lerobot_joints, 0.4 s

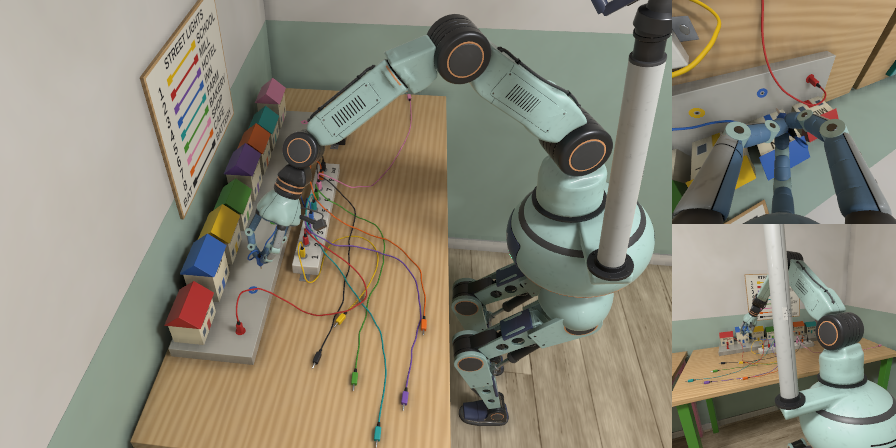R joints -17 35 82 33 29 -65, 614 273 901, 34 42 -84, 47 70 54, 1, tips 0 -3 142, 11 3 145, -10 3 145. Torso joints 211. Base. Camera 328 1077 1790, 11 -71 -69, -99 -13 -2
{"j1.pos": -16.9, "j2.pos": 35.3, "j3.pos": 82.2, "j4.pos": 33.0, "j5.pos": 29.2, "j6.pos": -65.0, "grip.pos": 1, "thumb_x.pos": 0.0, "thumb_y.pos": -3.2, "thumb_z.pos": 142.2, "index_x.pos": 10.9, "index_y.pos": 3.0, "index_z.pos": 144.6, "middle_x.pos": -10.5, "middle_y.pos": 2.9, "middle_z.pos": 144.8, "t1.pos": 210.7, "forward.pos": 0.0, "left.pos": 0.0, "turn_left.pos": 0.0}

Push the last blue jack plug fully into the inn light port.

{"j1.pos": -15.8, "j2.pos": 41.9, "j3.pos": 78.4, "j4.pos": 40.6, "j5.pos": 27.1, "j6.pos": -72.9, "grip.pos": 16, "thumb_x.pos": 0.0, "thumb_y.pos": 13.5, "thumb_z.pos": 130.4, "index_x.pos": -19.2, "index_y.pos": -10.6, "index_z.pos": 120.7, "middle_x.pos": 19.6, "middle_y.pos": -10.7, "middle_z.pos": 120.8, "t1.pos": 210.7, "forward.pos": 0.0, "left.pos": 0.1, "turn_left.pos": 0.0}
